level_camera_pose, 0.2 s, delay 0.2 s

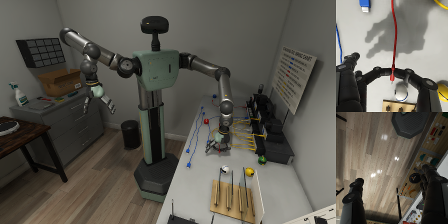R -388 398 790, 0 100 1, 100 0 8, 126, tips 0 -75 145, 23 74 147, 0 74 147, -23 74 147. L 315 708 798, -4 100 3, 96 5 -28, 1, tips 0 12 128, 23 -78 145, 0 -7 130, -23 -78 145. Base. Camera 764, -1 46 89, 100 2 0
R403599448500600501600500508126t500500500i500500500m500500500r500500500 L579677450496600503596505472001t500500500i500500500m500500500r500500500 B500500500

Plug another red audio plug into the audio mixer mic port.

R403599448500600500600500508126 L577655445493600502598508483000t500480486m500531471
